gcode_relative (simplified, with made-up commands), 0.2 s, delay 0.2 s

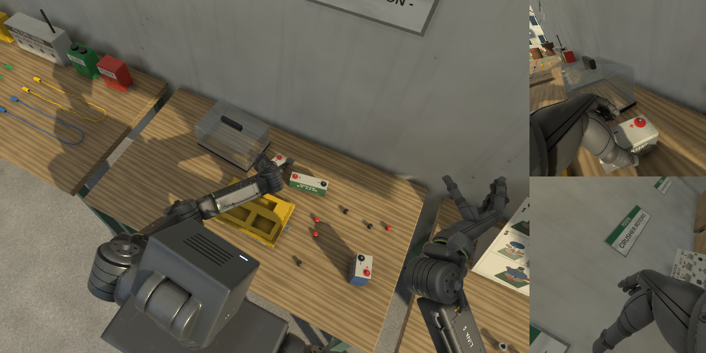R 496 -331 602, 89 43 13, 44 -90 -4, 81, tips 13 -10 103, 18 89 104, 3 90 105, -11 90 102, -24 88 86. L 669 158 64, 52 -16 -84, -33 -94 -2, 63, tips 13 -1 105, 18 -77 105, 3 -77 105, -10 -78 102, -24 -79 90. Base. Camera 24 -142 1187, 45 23 -86, 46 -89 0

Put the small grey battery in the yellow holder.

T2 G91 G1 X0.2 Y-0.2 Z-0.3 A0.0 B0.0 C0.0 S63.5
